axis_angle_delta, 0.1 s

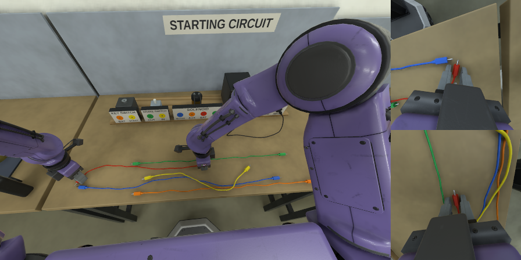R 380 -66 898, 0 -10 -100, -100 0 0, 24. L 367 445 898, -9 5 -99, 48 88 0, 24. Base. Head -5 53. Camera 125 -6 1487, 60 -6 -80, -9 -100 0

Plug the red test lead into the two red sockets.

right position: 0.0 0.0 0.0; rotation: 0.66 -0.75 0.01 0.1; gripper: 0.0
left position: 0.0 0.0 0.0; gripper: 0.0
base: 0.0 0.0 0.0
head: 0.0 -0.1
